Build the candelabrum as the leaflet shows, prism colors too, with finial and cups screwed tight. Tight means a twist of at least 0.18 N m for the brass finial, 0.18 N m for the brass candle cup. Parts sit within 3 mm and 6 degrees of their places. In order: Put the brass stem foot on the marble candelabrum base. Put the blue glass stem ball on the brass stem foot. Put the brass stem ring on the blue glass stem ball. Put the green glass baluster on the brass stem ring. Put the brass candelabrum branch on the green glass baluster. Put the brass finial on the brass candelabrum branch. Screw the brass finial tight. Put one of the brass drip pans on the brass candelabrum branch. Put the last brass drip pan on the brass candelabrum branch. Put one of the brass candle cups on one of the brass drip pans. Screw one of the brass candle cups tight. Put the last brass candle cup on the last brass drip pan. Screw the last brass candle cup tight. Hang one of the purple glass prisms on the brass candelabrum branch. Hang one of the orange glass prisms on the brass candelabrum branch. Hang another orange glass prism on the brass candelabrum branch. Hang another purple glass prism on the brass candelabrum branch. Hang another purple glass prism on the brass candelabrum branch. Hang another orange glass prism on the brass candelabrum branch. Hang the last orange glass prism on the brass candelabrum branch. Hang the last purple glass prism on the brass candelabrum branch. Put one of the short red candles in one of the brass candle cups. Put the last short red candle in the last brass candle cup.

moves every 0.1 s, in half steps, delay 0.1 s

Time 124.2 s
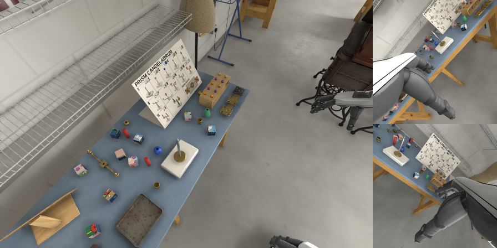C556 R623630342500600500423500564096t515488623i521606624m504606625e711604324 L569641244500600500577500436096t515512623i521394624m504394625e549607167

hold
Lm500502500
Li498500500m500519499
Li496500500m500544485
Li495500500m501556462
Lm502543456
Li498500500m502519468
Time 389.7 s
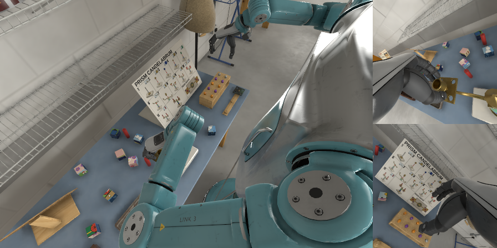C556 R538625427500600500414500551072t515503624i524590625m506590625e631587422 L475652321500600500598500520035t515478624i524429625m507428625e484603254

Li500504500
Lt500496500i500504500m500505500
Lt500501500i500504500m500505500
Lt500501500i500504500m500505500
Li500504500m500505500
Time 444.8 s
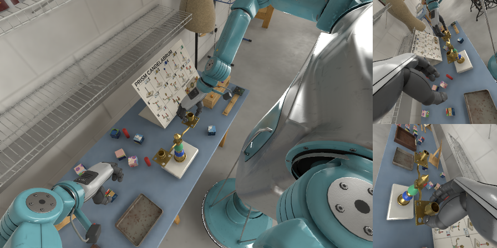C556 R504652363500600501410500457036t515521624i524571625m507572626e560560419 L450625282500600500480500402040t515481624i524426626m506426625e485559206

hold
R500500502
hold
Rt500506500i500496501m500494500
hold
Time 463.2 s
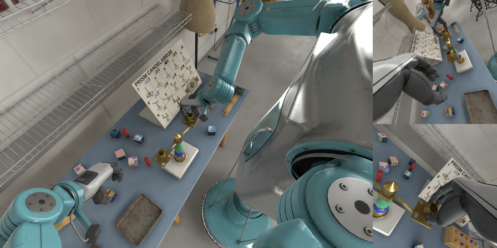C556 R503653363500600499427501568020t515528624i524563625m506563625e554582408 L450625282500600500480500402040t515481624i524426626m506426625e485559206

R496500497502610500500
R498500498502612500500e468530428
R498500498500612500500e460496436
R496500497500610500500e458474446
R496498497502586500500e470476462
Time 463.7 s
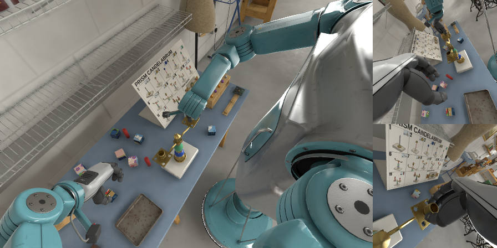C556 R503653363500600500517500599020t514528624i524563625m506563625e545590390 L450625282500600500480500402040t515481624i524426626m506426625e485559206

R496498497502544500500
hold
R496500497498502502500
hold
Rt502508499m500495499
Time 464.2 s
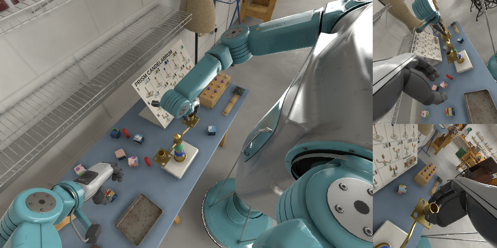C556 R503653363501600500554499584020t514529624i524563625m506564626e542588385 L450625282500600500480500402040t515481624i524426626m506426625e485559206

R496500497500494500500t501503500i500499500m500498500
R496500499500482500500t500499500i500501500m500501500
R496500499500450502500t500499500i500501500
R498500500500418502500t500498499i500502499m500502499e506472537
R500500500500402500500t500497500i500502500m500502500
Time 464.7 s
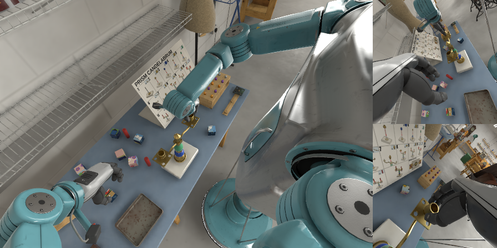C556 R503653363500600500539500592023t514527624i524565626m506566626e542587387 L450625282500600500480500402040t515481624i524426626m506426625e485559206

R500500500500400500500t500494500i500507500m500506499
R500500500498400500500e513454553
R500500500498400500500t501497500
R500500500500400498500
R502500500500400498500e529454554
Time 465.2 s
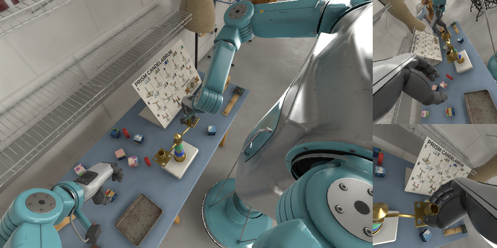C556 R503653363500600500451500587035t515522624i524572625m506572625e545576400 L450625282500600500480500402040t515481624i524426626m506426625e485559206

R502500500498400500500
R502500500498400500500
R500498502498402500500
R500498502498402500500e551476547
R500500502498400500500e544480538
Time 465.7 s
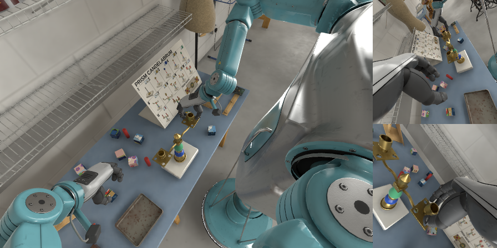C556 R503653362500600501401500515035t515522624i524572625m506572625e554564414 L450625282500600500480500402040t515481624i524426626m506426625e485559206

R498500502498406500500
R495498503498440502500
hold
hold
hold
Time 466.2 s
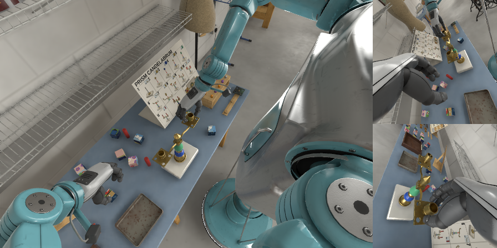C556 R503652363500600500412500453035t515522624i524572625m506572625e559558418 L450625282500600500480500402040t515481624i524426626m506426625e485559206

hold
hold
Rt500505500i500495500m501495500
hold
Ri500495500
Rt500504500i500495500m500495500
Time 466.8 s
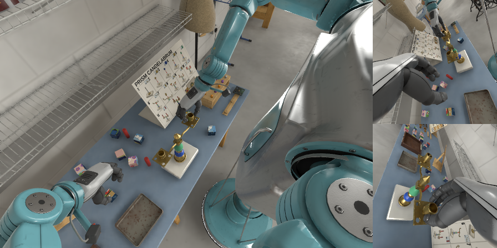C556 R503652363500600500411500454029t515525624i524569625m507569625e559558418 L450625282500600500480500402040t515481624i524426626m506426625e485559206

Rt500499500i500495500m500495500
Ri500495500m500495500
Ri500499500m500495500
Rt500506499i499496499m499498499
Rt501519495i498491497m499493496
Rt503530490i498485495m499488494
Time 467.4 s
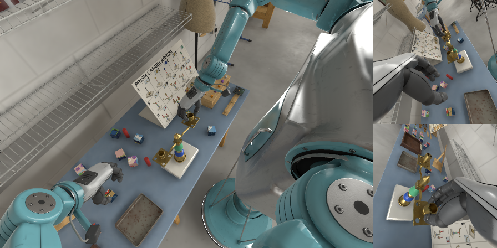C556 R503652363500600500411500454022t515526624i524563626m506562625e559558418 L450625282500600500480500402040t515481624i524426626m506426625e485559206

R500500498500520500500t502523493i498488496m500490496
R500500498500556500500t503523493i498487496m500489496
R500500500500584500500t503525491i498487495
R500500500500594500500t505528489i498485494m499487494e494564485
R500500498500596500500t505531488i497484494m499486493
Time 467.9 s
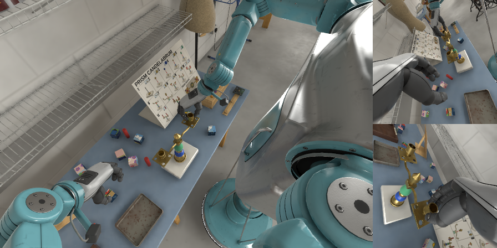C556 R503652363500600500400500495019t514528624i524562625m507562625e562567419 L450625282500600500480500402040t515481624i524426626m506426625e485559206

R500500498502596500500i497483494m499485493
R500500498502596500500t505531487e460552447
R500500498500596500500
R498500498500596500500e464548439
R498500498500594500500
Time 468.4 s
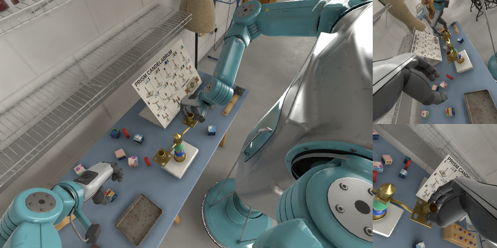C556 R503653363500600500431500573018t513529624i525561625m507562625e554581408 L450625282500600500480500402040t515481624i524426626m506426625e485558206

R499500496502594500500
R499500496502596500500t507531488e477540433
R499500496500586500500e477520443
R498500498500570502500e476498461
R498500498500556502500e474486471
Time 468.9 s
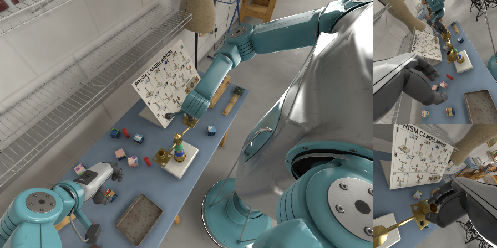C556 R503653363501600500505500600018t513529624i525562625m507562625e547591392 L450625282500600500480500402040t515481624i524426626m506426625e485558206

R498500498500552500500e476482476
R496500497500552500500e480484476
R496500497500552500500t507531487i496483493e483488479
R496500497500540502500
R496500497500520502500
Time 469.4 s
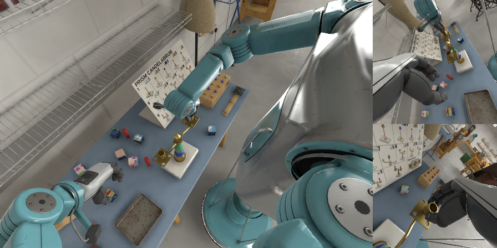C556 R504653363501600500549499587018t514529624i525562625m507562625e542588386 L450625282500600500480500402040t515481624i524426626m506426625e485559206

hold
hold
R500500500500500500500
hold
hold
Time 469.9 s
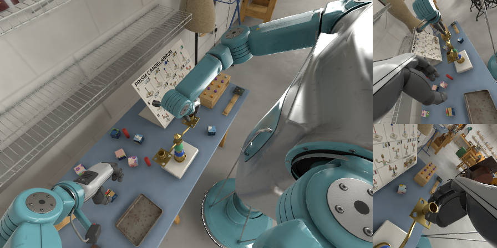C556 R504653362500600501554499584018t515529624i525562625m507562625e542588385 L450625282500600500480500402040t515481624i524426626m506426625e485559206

hold
Rt504519494i497489496m499491496
R498500500t501503499i499498499m500498499
Rt500499500i500501500m500501500
Rt500499500i500501500m500502500
Rt500499500i500501500m500502500
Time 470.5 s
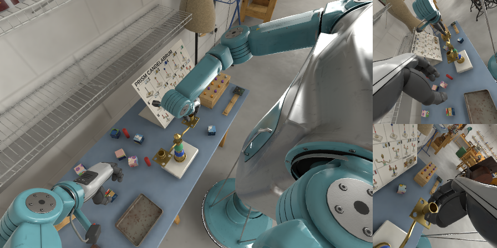C556 R504653362500600501554499584021t515527624i525564626m506563625e542588385 L450625282500600500480500402040t515481624i524426626m506426625e485559206

Rt500498500i500502500m500502500
Rt500493500i500508500m500508500
Ri499508499m500509499
Rt500497500i499506500m500507500
Ri499501500m500502500
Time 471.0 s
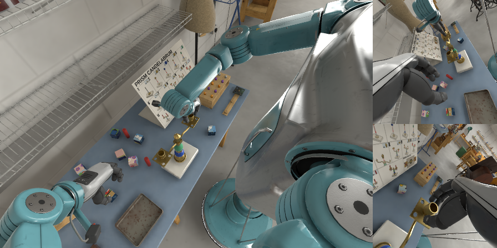C556 R503653362500600501554499584036t515521624i524572625m506571625e542588385 L450625282500600500480500402040t515481624i524426626m506426625e485559206

R500500500500498500500
R498500500500492500500
R498500500500474500500
R498500500500438500500
R500500500500406500500e507468544
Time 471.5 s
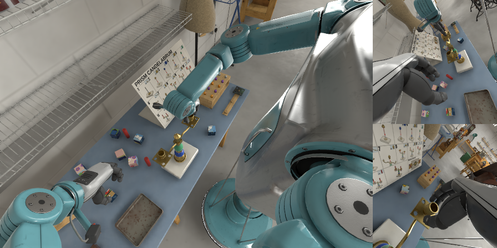C556 R503653362500600500541500591036t515522624i524572625m506572625e542588386 L450625282500600500480500402040t515481624i524426626m506426625e485559206

R500500502500394500500
R502500502500394500500
R500500500498394498500e519450558
R500500500498392498500
R500500500500392500500e530444562
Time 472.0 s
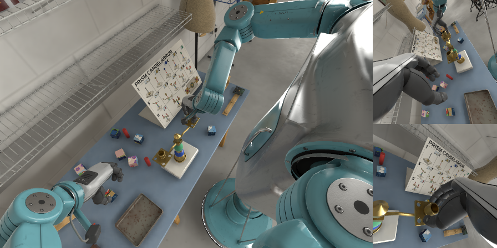C556 R503653362500600500449500586035t515522624i524572625m506572625e545578399 L450625282500600500480500402040t515481624i524426626m506426625e485559206

R502500500500394500500
R500498502498394500500e541444558
R500500502498394500500e551460557
R500500502498394500500e556476552
R500500502498394498500e542474538
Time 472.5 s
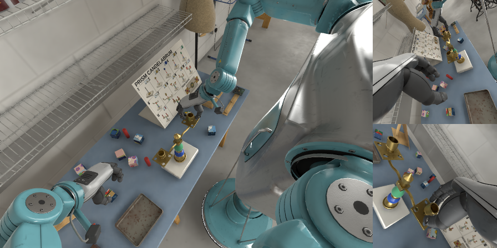C556 R503653362500600501400500506035t515522624i524572625m506572625e554565414 L450625282500600500480500402040t515481624i524426626m506426625e485559206

R498500502498392500500
R494498501498408502500
R493496503498450502500
hold
hold
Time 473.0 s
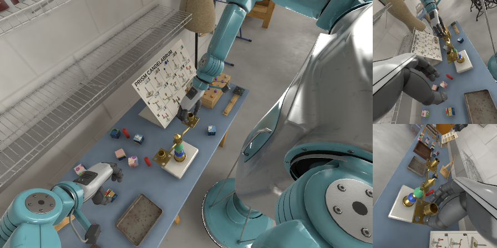C556 R503653362500600500421500439035t515522624i524572625m506572625e556553416 L450625282500600500480500402040t515481624i524426626m506426625e485559206

hold
hold
Rt500504500i500495500m500496500
hold
Rt500504500i500494500m500496500
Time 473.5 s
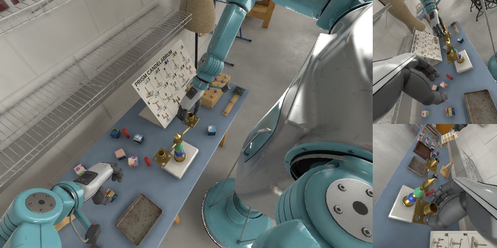C556 R503653363500600500421500439032t515523624i524569626m506570625e556553416 L450625282500600500480500402040t515481624i524426626m506426625e485559206

Rt500503500i500494500m500496500
Rt500503501i500494500m500496501
Rt500503500i500494499m500496500
Rt500499500i500500499m500495500
R500500500m500494500
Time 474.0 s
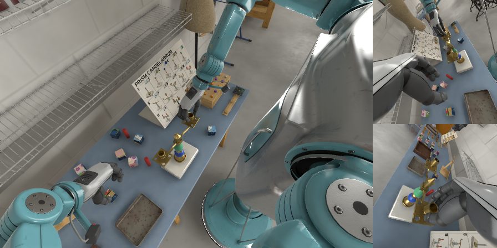C556 R503653363500600500421500439022t515527625i524563626m506565625e556553416 L450625282500600500480500402040t515481624i524426626m506426625e485559206

Rt500504499i499497499m500499499
Rt501516496i499491498m500494497
Rt502524493i498487497m499490495
Rt503524492m499489495
R500500500500506500500i498487496
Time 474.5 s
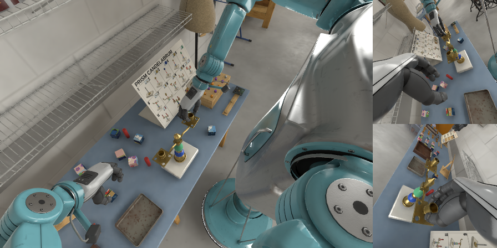C556 R503653363500600500421500439019t515528624i524562625m506562625e556553416 L450625282500600500480500402040t515481624i524426626m506426625e485559206

R500500498500526500500
R500500498500544500500
R500500498500550500500t504526491i497486495m500489495
R500500498500552500500t505529489i496485494m500488494
R500500498500552500500t505532487i496483493m500486494
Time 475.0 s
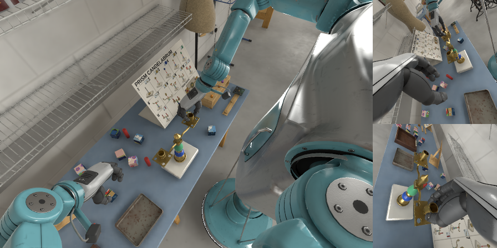C556 R503653363500600500406500466018t514529624i525561625m506562625e560561419 L450625282500600500480500402040t515481624i524426626m506426625e485559206

R500500498500552500500e501536494
R500500498500552500500
R500500498500552500500t506532487
R500500498500552500500
R498500498500550500500e478526476
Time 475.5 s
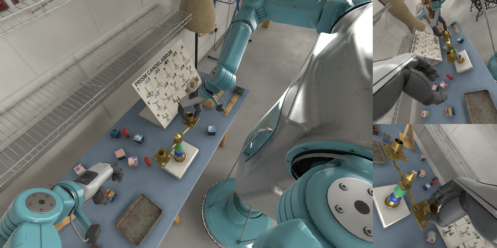C556 R503653363500600500401500512018t513529624i525561625m507562625e561572418 L450625282500600500480500402040t515481624i524426626m506426625e485559206

R498500498500550500500
R498500498500552500500
R499500496500552500500
R499500496500552500500e475524467
R498500498500552500500
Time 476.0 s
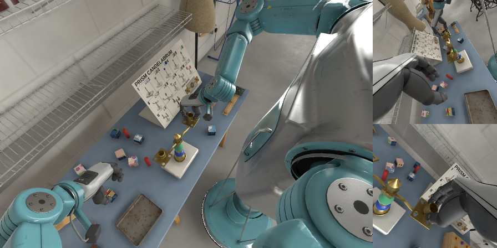C556 R503653363500600500417500555018t513529624i525561625m507562625e556580411 L450625282500600500480500402040t515481624i524426626m506426625e485559206

R498500498500552500500t508532487i496483493
R499500496500550500500
R499500496500550500500
R498500498500552500500e482520464
R496500497500552500500
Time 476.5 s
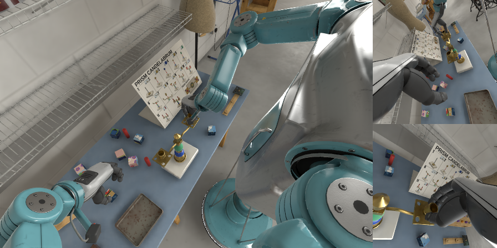C556 R503653363500600500450500587018t514529624i524562625m507562625e552586402 L450625282500600500480500402040t515481624i524426626m506426625e485559206

R497500495500552502500
R496500497500552502500
R496500497500552500500
R496500497500552500500e485508467
R496500497500550502500e478490472
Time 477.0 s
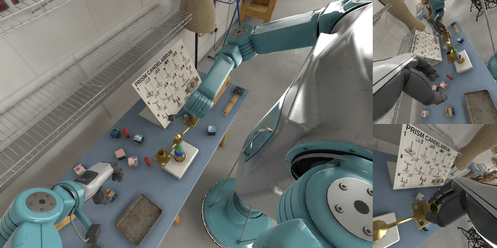C556 R503653363501600501495499600018t514529624i524562625m507562625e549592393 L450625282500600500480500402040t515481624i524426626m506426625e485559206

R496500497500550502500e474480475
R496500497500552500500e474480475
R496500497500552500500e478482476
R496500497500552500500t509532487i497482493m499486494e483486479
R496500497498544502500
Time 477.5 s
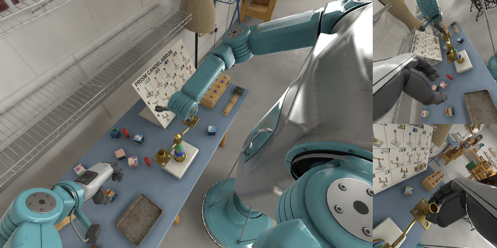C556 R503653363501600501539499592018t512529624i524562625m507562625e543589387 L450625282500600500480500402040t515481624i524426626m506426625e485559206

R496500497498526502500
hold
R496500497500502500500t511532486
hold
hold
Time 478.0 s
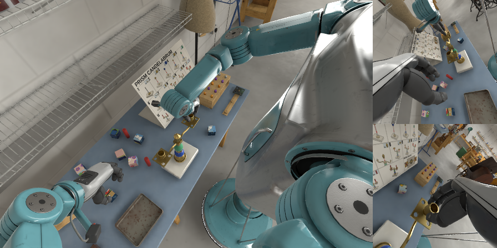C556 R503653363501600501553499585018t512530624i525561625m507563625e542589385 L450625282500600500480500402040t515481624i524426626m506426625e485559206

Rt510527490i496484494m499487495
Rt505512497i498493498m500494498
Rt500499500i500501500m501500500
Rt500499500m500501500
Rt500498500i500501500m500501500
Rt500498500i500502500m500501500
Rt500496500i500505500m500503500
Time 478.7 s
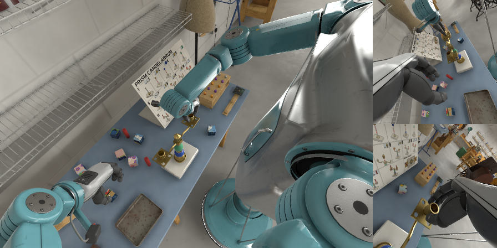C556 R503653362500600500553499585022t512528624i525564626m507566626e542588385 L450625282500600500480500402040t515481624i524426626m506426625e485559206

Rt502494500i500509499m500507499
Rt503495500i499508499m500507498
Ri499504500m500504499
Rm500501500
R502500500500496500500m500499501e497492504
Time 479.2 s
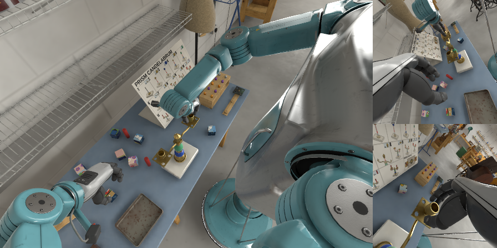C556 R503653362500600500553500584037t514522624i524573625m507573625e542588384 L450625282500600500480500402040t515481624i524426626m506426625e485559206

R502500500500488500500i500499500
R500500502500458500500t501500501
R498500502500424500500
R500498500500404500500e509468544
R502500500500400500500
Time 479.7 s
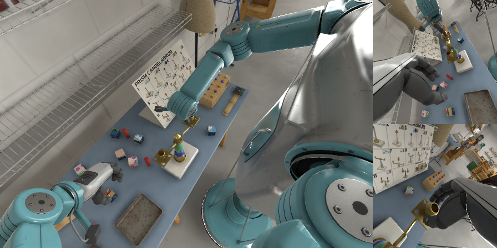C556 R503653362500600500526500596036t515521624i524572625m507572626e542586388 L450625282500600500480500402040t515481624i524426626m506426625e485559206

R500500502500400500500e513456553
R500500500498400500500
R500500500498400498500
R502500500500400500500e542470564
R502498502500400500500
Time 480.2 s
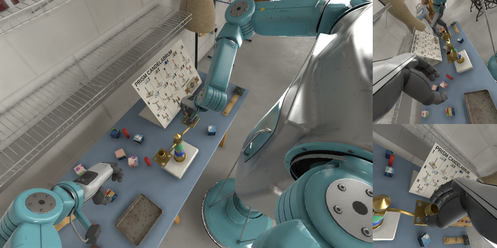C556 R503653362500600500439500579036t515521625i524572625m507572626e546575402 L450625282500600500480500402040t515481624i524426626m506426625e485559206

R500498502498400500500
R498500500498402500500e537448547
R500500500498402500500e538454541
R500500502498400500500e537464535
R499500504498402500500e517460517
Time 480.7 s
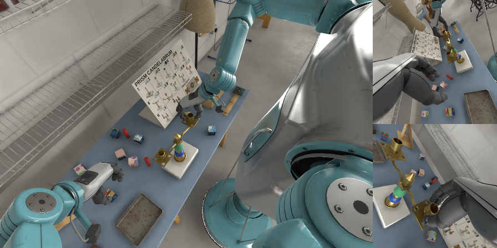C556 R503653362500600501400500501036t515521625i524572625m507572626e557564416 L450625282500600500480500402040t515481624i524426626m506426625e485559206

R497498504498434500500
R495496503498472502500
R496500501
hold
hold
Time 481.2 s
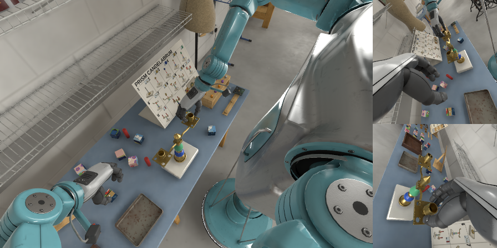C556 R503653363500600500412500453036t515521625i524572625m507572626e559558418 L450625282500600500480500402040t515481624i524426626m506426625e485559206

hold
R498500498t500503500i500498500m500498500
R501500496t500506500i500495500m500494500
hold
R500500498500504498500t500506500i500495500m500494500
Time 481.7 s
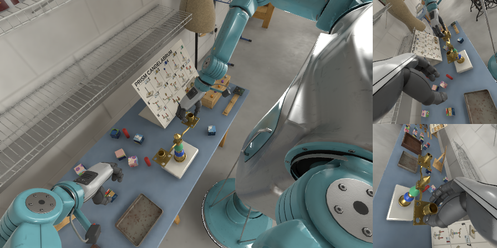C556 R503653362500600500411500454032t515524625i524570625m507570626e559558418 L450625282500600500480500402040t515481624i524426626m506426625e485559206

R500500500500520498500t500501500i500495500m500494500
R498500500500540500500i500495500m500494500
R500500500500550502500i500495500m500497499
R500500500502552500500i500495500m500500499
R500500500502552500500t501508498i499498499m500495498
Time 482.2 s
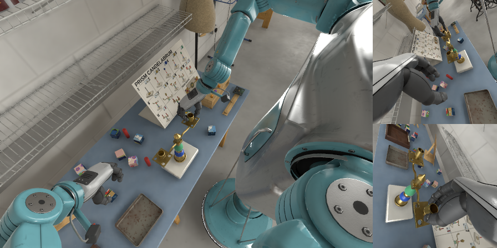C556 R503653362500600500403500476023t515525625i524563626m507563626e561565419 L450625282500600500480500402040t515481624i524426626m506426625e485559206

R500500500500550500500t502520494i498492497m499489496e492532486
R500500500500550500500t503527491i498490496m499486494
R500500502502552500500t503525492m499486494
R500500502502552500500t505527490i498489496m499484493e480528476
R500500502502552500500t507530489i497488495m499482492
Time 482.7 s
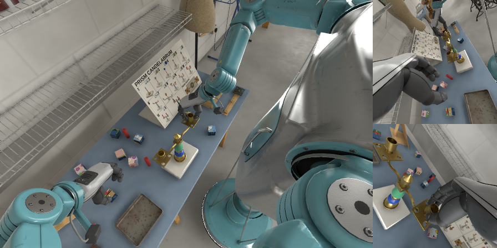C556 R503653362500600500402500522019t512529624i524560625m507563626e559574416 L450625282500600500480500402040t515481624i524426626m506426625e485559206

R502500502500552500500t509533487i497487495m498480491
R502500502500550500500
R501500504502538500500t512533486e484516477
R503500505502526500500
R503500505500520500500
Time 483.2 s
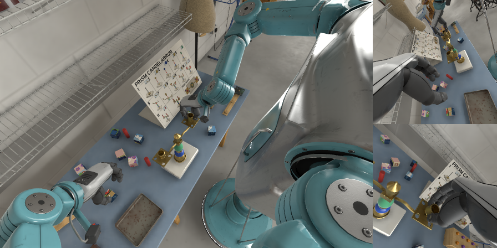C556 R503653362500600500420500560017t508529624i524559624m506564626e554580409 L450625282500600500480500402040t515481624i524426626m506426625e485559206

R503500505500518498500t514532487m499479490
R502500502500496500500
hold
Rt515532487
hold
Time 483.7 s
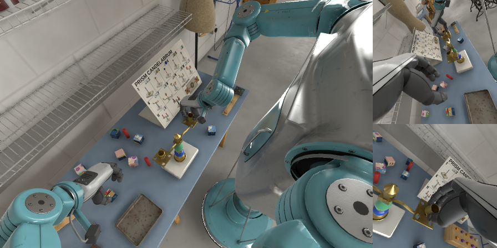C556 R503653362499600500423499564017t509530624i524559625m505564626e554581408 L450625282500600500480500402040t515481624i524426626m506426625e485559206

hold
Rt510522493i498491497m500486494
Rt502505499i500498499m500497499
Rt500499500i500501500m500501500
Rt500499500i500502500m500501500
R500500500t500498500i499502500m500502500
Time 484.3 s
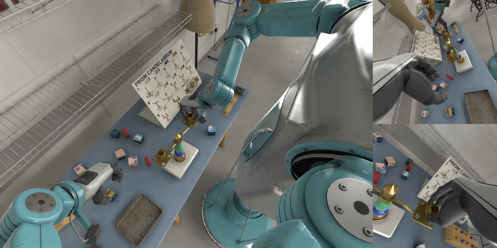C556 R503653362499600500423499564021t509528624i525561625m505565626e554581408 L450625282500600500480500402040t515481624i524426626m506426625e485559206

Rt500498500i499502500m500502500
Rt502494500i500507500m500506500
Rt504491500i500513500m501509499
Rt504493500i500511500m501507499
Rt503497500i500506500
Rt502500500m501501500
